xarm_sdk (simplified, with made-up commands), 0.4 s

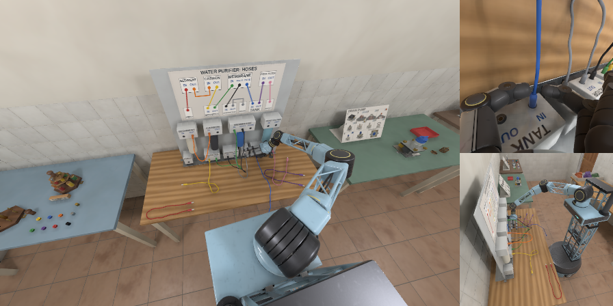R 746 -258 860, 15 54 -82, 2 83 55, 17, tips 0 -22 157, 30 119 162, 0 19 159, -30 117 163. Base. Head -16 50. Camera 16 182 1887, 62 -18 -77, -28 -96 0
arm.set_servo_cartesian([746.2, -258.4, 860.0, 146.1, 6.6, 174.0])
arm.set_gripper_position(96)
arm.move_thumb(0.0, -21.5, 157.4)
arm.move_index(30.3, 118.6, 162.1)
arm.move_middle(0.0, 18.9, 159.3)
arm.move_ring(-30.3, 117.4, 163.1)
base.move(0.0, 0.0, 0.0)
head.move(-16.0, 50.0)

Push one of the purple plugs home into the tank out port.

arm.set_servo_cartesian([682.7, -303.3, 893.9, 155.1, 7.7, 165.6])
arm.set_gripper_position(137)
arm.move_thumb(0.0, -24.4, 158.1)
arm.move_index(30.3, 124.6, 157.1)
arm.move_middle(0.0, 22.9, 160.3)
arm.move_ring(-30.3, 124.7, 156.4)
base.move(-0.4, 0.0, -0.1)
